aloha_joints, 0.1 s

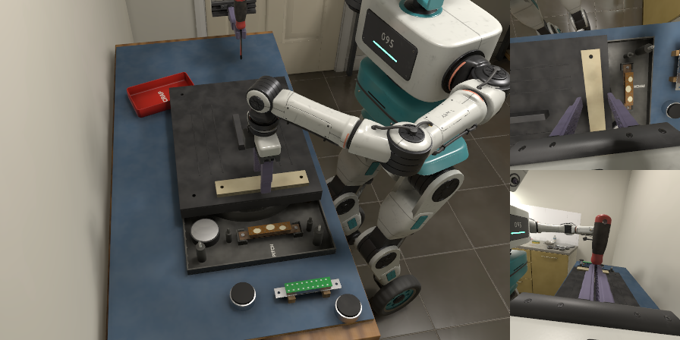R joints 111 94 -116 102 -4 66 -94, 420 -279 275, 27 96 -6, 96 -27 0, 5. L joints 94 20 -87 76 -88 95 -137, 533 94 113, 0 0 -100, 22 98 0, 61. Torso joints 363. Base. Camera 901 807 1020, -30 -61 -74, -90 43 1
[1.636, 0.350, -1.526, 1.319, -1.530, 1.651, -2.387, 0.48, 1.938, 1.634, -2.031, 1.776, -0.068, 1.145, -1.639, 0.04, 0.363, 0.000, 0.000, 0.000]

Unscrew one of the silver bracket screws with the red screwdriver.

[1.675, 0.347, -1.511, 1.303, -1.502, 1.689, -2.060, 0.43, 1.938, 1.633, -2.031, 1.775, -0.067, 1.145, -1.639, 0.00, 0.363, 0.000, 0.000, 0.000]
